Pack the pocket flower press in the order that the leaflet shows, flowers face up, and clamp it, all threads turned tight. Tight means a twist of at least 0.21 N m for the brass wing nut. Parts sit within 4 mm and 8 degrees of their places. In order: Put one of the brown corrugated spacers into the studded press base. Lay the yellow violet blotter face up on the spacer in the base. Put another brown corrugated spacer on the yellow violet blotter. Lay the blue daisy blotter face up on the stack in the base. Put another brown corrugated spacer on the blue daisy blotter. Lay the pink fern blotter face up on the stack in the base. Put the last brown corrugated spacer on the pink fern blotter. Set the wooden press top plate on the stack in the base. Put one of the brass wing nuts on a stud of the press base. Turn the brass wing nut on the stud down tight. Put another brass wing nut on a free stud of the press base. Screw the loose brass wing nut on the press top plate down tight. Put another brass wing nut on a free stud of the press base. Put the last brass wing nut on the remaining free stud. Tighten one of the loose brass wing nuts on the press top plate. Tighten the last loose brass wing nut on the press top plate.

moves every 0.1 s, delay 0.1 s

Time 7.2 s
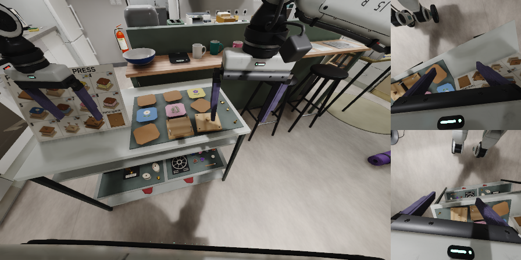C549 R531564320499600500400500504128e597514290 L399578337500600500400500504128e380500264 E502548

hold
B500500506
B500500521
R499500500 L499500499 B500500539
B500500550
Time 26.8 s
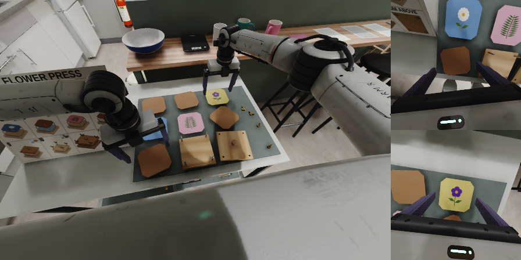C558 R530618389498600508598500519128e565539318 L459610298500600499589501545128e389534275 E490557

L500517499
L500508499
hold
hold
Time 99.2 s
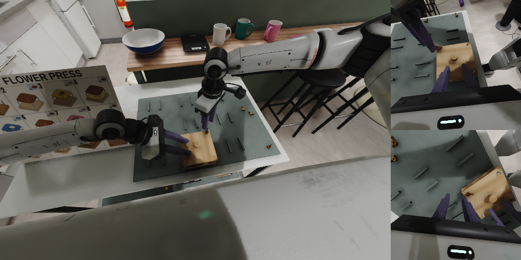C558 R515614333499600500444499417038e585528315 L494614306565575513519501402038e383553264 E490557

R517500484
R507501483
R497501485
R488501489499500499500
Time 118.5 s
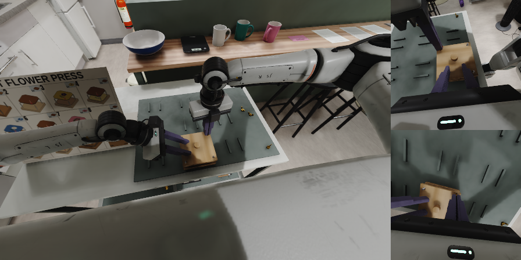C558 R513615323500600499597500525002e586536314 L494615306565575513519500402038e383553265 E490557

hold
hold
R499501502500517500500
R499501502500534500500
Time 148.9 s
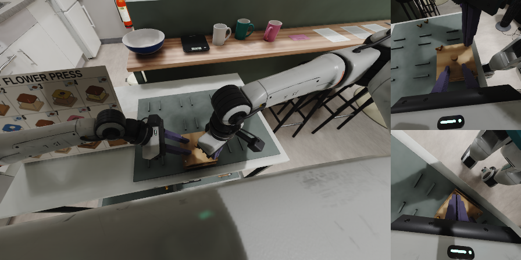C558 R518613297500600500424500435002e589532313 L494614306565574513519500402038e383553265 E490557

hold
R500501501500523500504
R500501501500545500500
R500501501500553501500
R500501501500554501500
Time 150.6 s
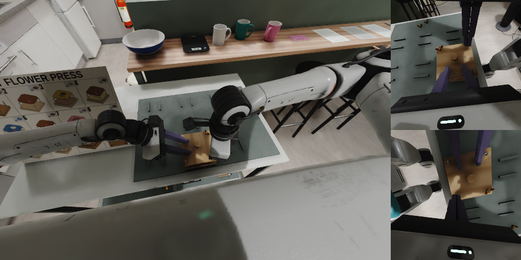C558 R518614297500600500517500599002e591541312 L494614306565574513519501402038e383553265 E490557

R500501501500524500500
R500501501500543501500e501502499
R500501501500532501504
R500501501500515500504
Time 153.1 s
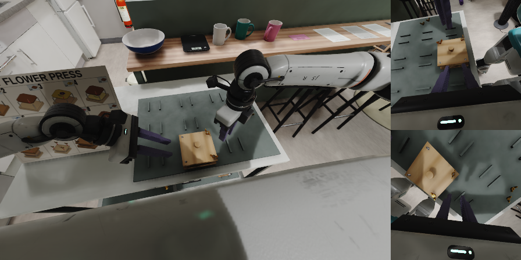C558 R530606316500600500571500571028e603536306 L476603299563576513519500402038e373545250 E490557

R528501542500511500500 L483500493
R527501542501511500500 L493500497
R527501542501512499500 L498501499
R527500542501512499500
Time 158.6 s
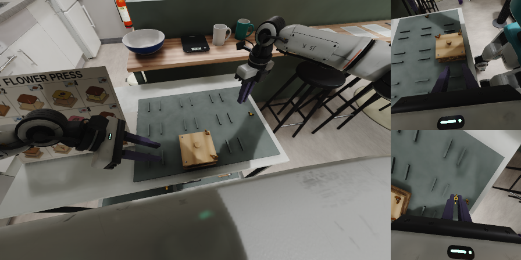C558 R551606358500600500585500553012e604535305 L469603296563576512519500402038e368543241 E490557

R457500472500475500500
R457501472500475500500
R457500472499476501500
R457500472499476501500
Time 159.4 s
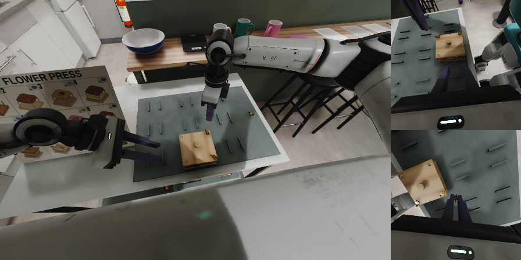C558 R513605334500600500526500596012e585536314 L469603296563576512519500402038e368542241 E490557

R459500473500477501500
R463501475500479501500e469499505
R472504482500484501500e475500503
R482508489500490500500e482501502
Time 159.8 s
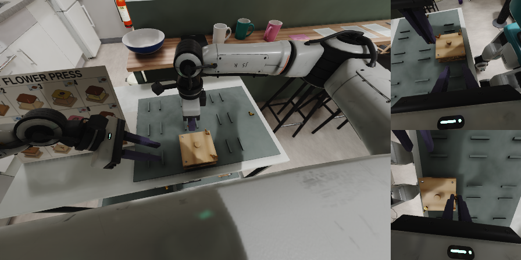C558 R495606322500600500491500600012e570537318 L469603296563576512519500402038e369543241 E490557

R491509495500495500500e491503501
R497507499e498505500 Le500498500
R500504500e502504499
Re500500500
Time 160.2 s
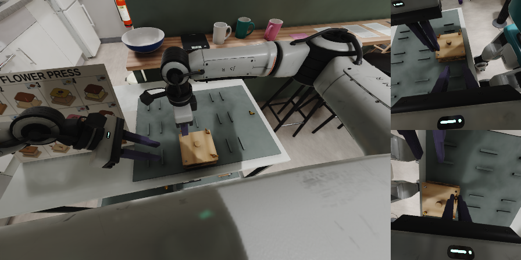C558 R490608319500600500481500598012e565536318 L469602296563576512519500402038e369542241 E490557

hold
hold
hold
hold
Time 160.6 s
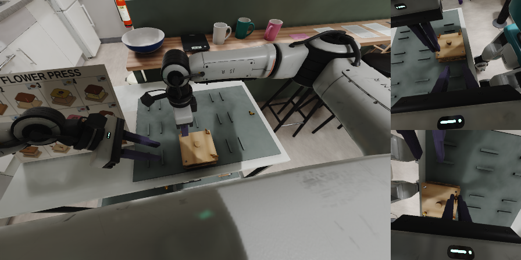C558 R490608319500600500481500598012e565536318 L469602296563576512519500402038e368542241 E490557

hold
R497502499
R495504498500500501500
R494505497
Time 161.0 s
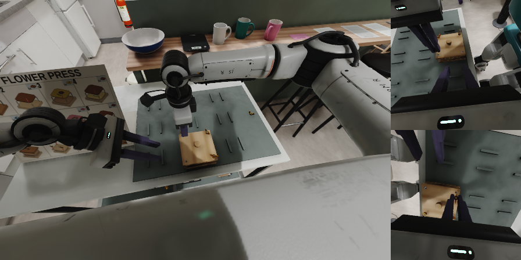C558 R490609319500600500481500598012e564537318 L469602296563576512519500402038e368542241 E490557

R495505497
R497505498
R499504499
R500504500
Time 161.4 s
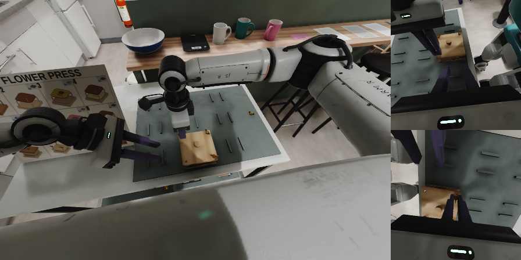C558 R488611318500600500481500598012e563538318 L469602296563576512519500402038e368542241 E490557

R500504500
R500504500
R500503500
hold
hold
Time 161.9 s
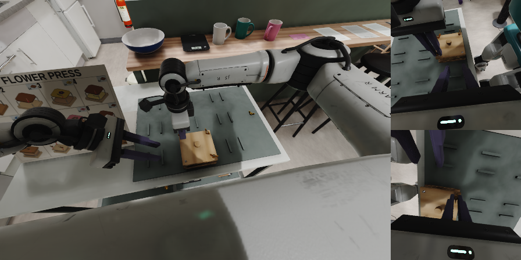C558 R488612318499600500481500598012e563539318 L469602296563576512519500402038e368542241 E490557

R500503500499519500500
R500503500499533500500
R500503501500507500500
R501503501501476500500
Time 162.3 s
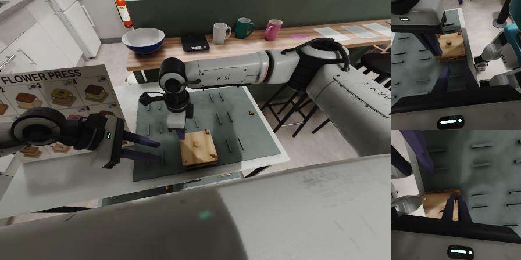C558 R488612318499600499507501600012e563539318 L469602296563576512519500402038e368542241 E490557

R500503501500477500500
R500503500500491500500
hold
hold
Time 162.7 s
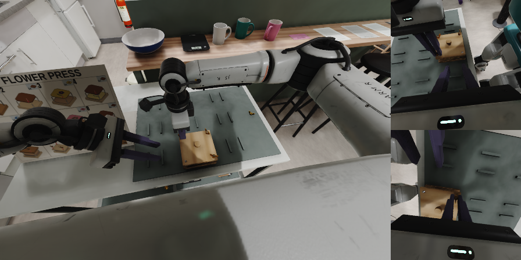C558 R488612318499600500481500598012e563539318 L469602296563576512519500402038e368542241 E490557

R500500500
R501497500
R503494501
R506492501
R508493501
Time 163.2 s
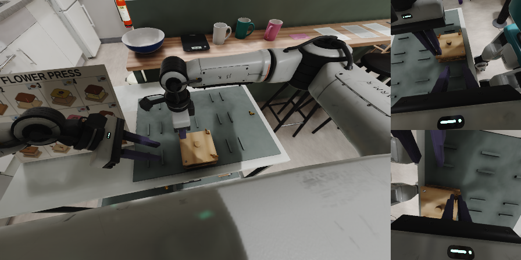C558 R488611318499600500481500598012e564538318 L469602296563576512519500402038e368542241 E490557

R508495502
hold
R501499500
hold
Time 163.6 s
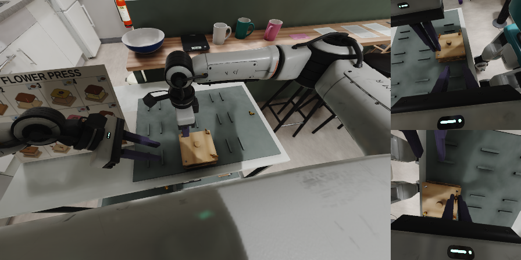C558 R491609318499600500481500598012e567537318 L469602296563576512519500402038e368542241 E490557

hold
hold
R496502500
R493504499500500499500
R491504499
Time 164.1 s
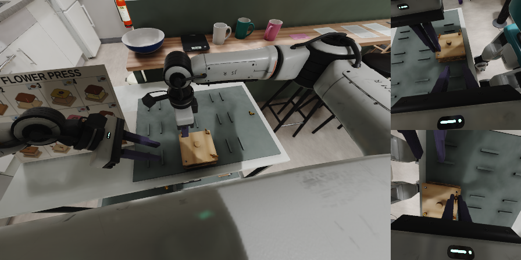C558 R490609318499600500481500598012e566537318 L469602296563576512519500402038e368542241 E490557

R491504499
R495504499
R499504500
R500504500
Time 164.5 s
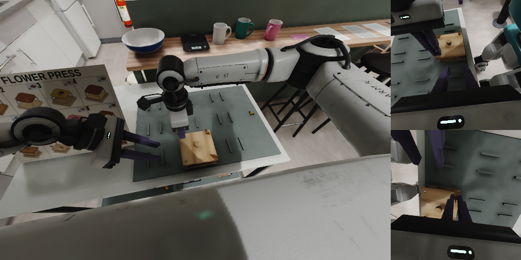C558 R487611318500600500481500598012e562538318 L469602296563576512519500402038e368542241 E490557

R500504500
R500504500
R500503500
R500502500
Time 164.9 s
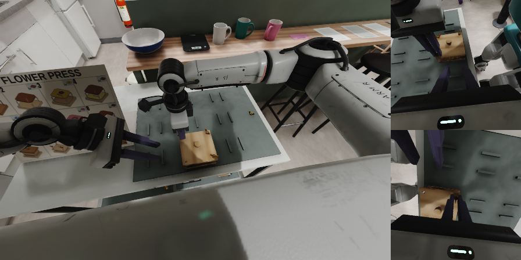C558 R487613318500600500481500598012e562539318 L469602296563576512519500402038e368542241 E490557

hold
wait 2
R500501500
R500503500
R500504500
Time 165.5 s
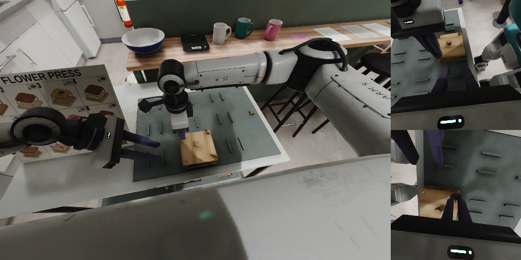C558 R487613318500600500481500598012e562539318 L469602296563576512519500402038e368542241 E490557

R500503500500503500500
R500503500500522500500
R500503500500542500500
R500503500500551500500
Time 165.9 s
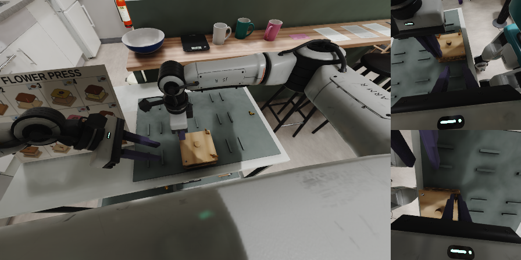C558 R487614318500600500495500600012e562540318 L469602296563576512519500402038e368542241 E490557

R500503501500550500526
R500503501500532500500
hold
hold
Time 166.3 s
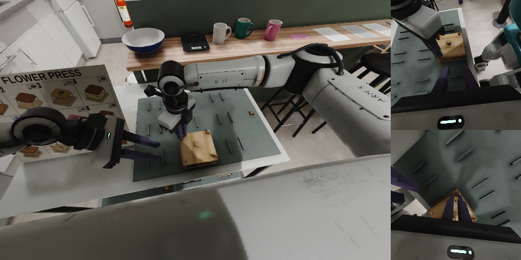C558 R487614318500600499556500583012e562542318 L469602296563576512519500402038e368542241 E490557

hold
hold
hold
hold
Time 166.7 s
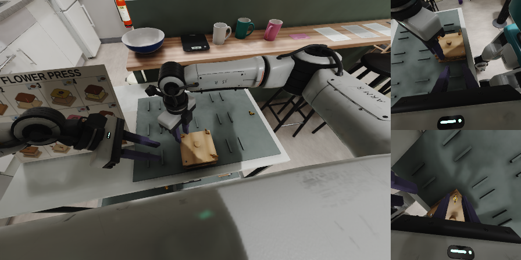C558 R487615318500600499557500582038e562542318 L469602296563576512519500402038e368542241 E490557

R500494500
R501487501500501500490
R508479504
R517477508
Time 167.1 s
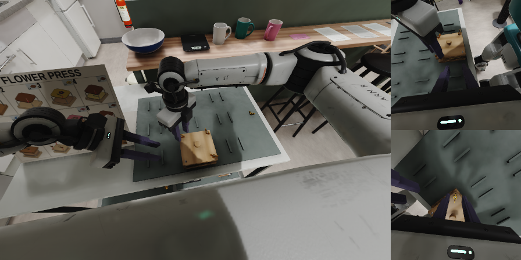C558 R488611318500600500558500582038e562541318 L469602296563576512519500402038e368542241 E490557

R529484514
R540495519
R545500522500501500500
R546500522
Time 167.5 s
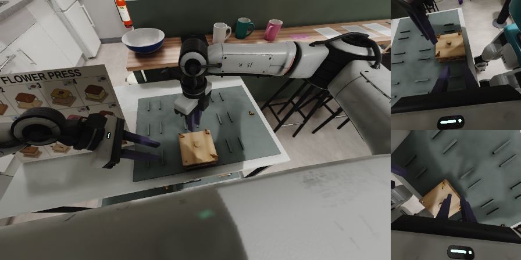C558 R502605325500600500558500582028e574537317 L469602296563576512519500402038e368542241 E490557

R545500522500501499500
R545500522500501499500
R545501522
R546501522500501500500
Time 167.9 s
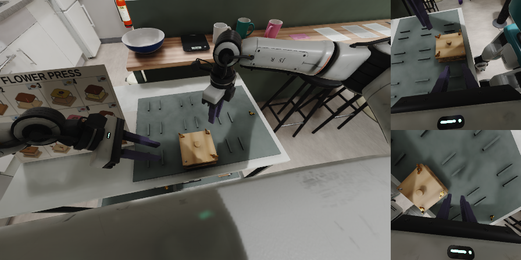C558 R522605335500600500559500581028e591537312 L469602296563576512519500402038e368542241 E490557

R545500522e527495485
R545500522500501499500e523493486
R545500522500502499500
R545500522
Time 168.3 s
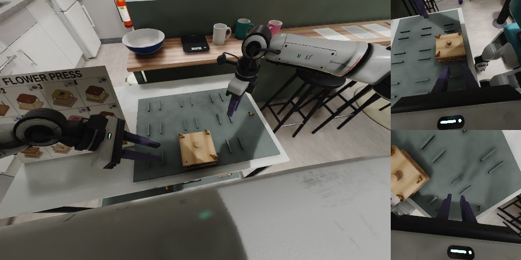C558 R542607345500600500560500580028e604536305 L469603296563576512519500402038e368542241 E490557

R545500522
R545501522500501500500
R542504521
R537508518
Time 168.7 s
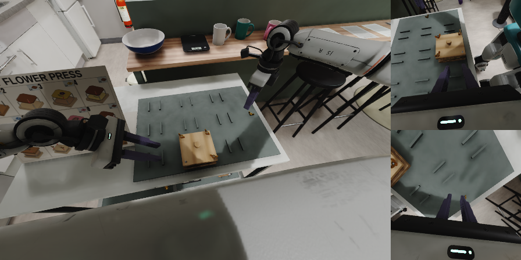C558 R562607354499600499562501579028e611536299 L469603296563576512519500402038e368542241 E490557

R525515512501501499500
R513520507
R505522502
R500521500
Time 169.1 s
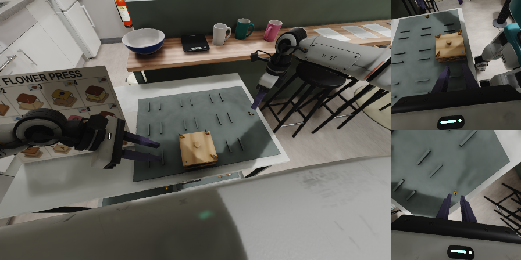C558 R571614359500600500562500578028e613538297 L469603296563576512519500402038e368542241 E490557

R500518500
R500514500
R499507500
R499502500
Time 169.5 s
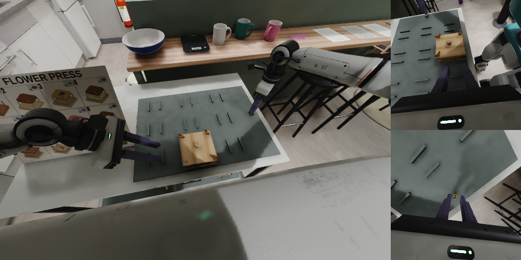C558 R572621359500600500562500578028e613540298 L469603296563576512519500402038e368542241 E490557

hold
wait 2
R500505499500499500500
R500509498500498500500
R500512498
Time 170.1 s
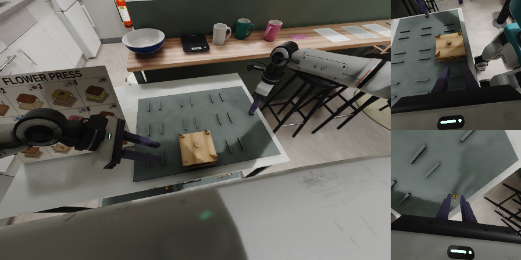C558 R571622359500600500562500579028e613541298 L469603296563576512519500402038e368542241 E490557

R500512499500499501500
R500512500
R500509501500500500500
R500505500
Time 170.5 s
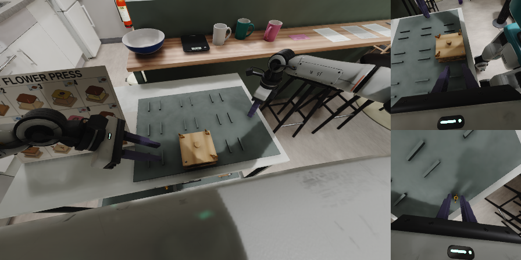C558 R571627358499600500561501580028e612543297 L469603296563576512519500402038e368542241 E490557

hold
hold
R500500500500500500481
hold
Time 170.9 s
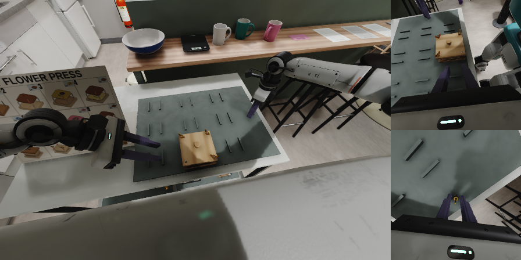C558 R571628358500600500561500580028e612543298 L469603296563576512519500402038e368542241 E490557

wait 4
R500500500500500500496
hold
hold
R500494500
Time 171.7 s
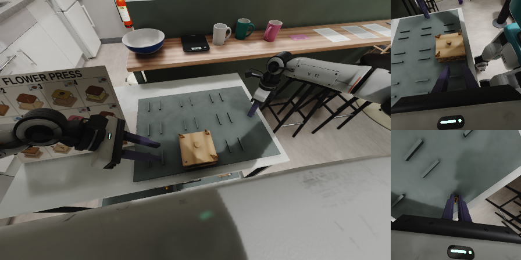C558 R571628358500600500561500580012e612543298 L469603296563576512519500402038e368542241 E490557

R500486500
R501472500
R499461499
R492457493499499500500e503482500
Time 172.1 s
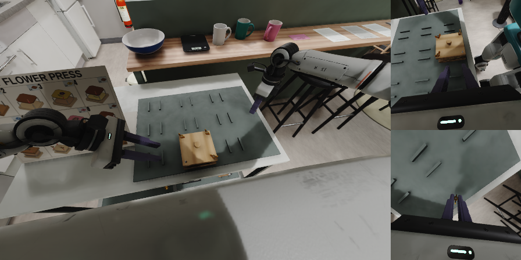C558 R571619358500600500561500580012e613541297 L469603296563576512519500402038e368542241 E490557

R484461486499497500500
R473474476500496500500
R465489469500495500500
R461498466499494500500
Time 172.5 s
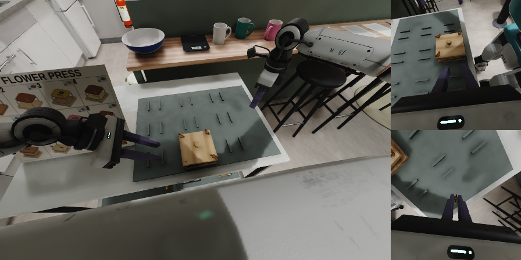C558 R562605350500600501557500582012e615534296 L469602296563576512519500402038e368542241 E490557

R460500465499494500500
R461501465499494500500
R461500465499494501500
R460500465499494501500
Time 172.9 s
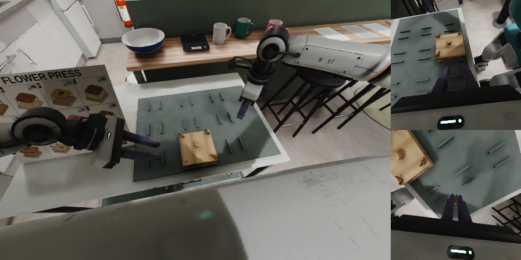C558 R545605335500600500549500587012e612535299 L469602296563576512519500402038e368542241 E490557

R461500465500494500500
R461500465500494500500e475500517
R461500465499494501500e473499517
R461500466499494501500
